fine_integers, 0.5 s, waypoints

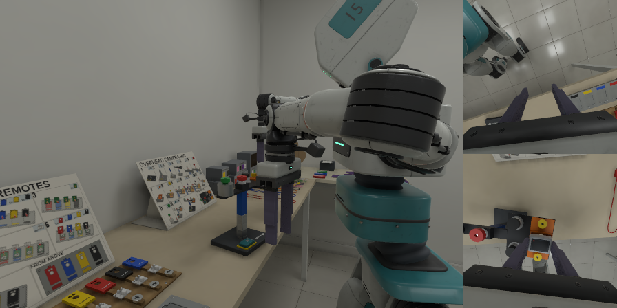R 367 -245 244, 0 1 -100, -46 -89 -1, 57. L 319 220 177, 0 0 -100, 45 89 0, 63. Base. Camera 333 819 429, 16 -98 -12, -99 -16 0
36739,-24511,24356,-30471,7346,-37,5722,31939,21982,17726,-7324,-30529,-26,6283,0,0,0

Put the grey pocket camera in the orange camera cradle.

36739,-24511,23156,-30474,7343,-40,4734,31857,21924,17654,-7351,-30679,60,6283,22,-13,-2
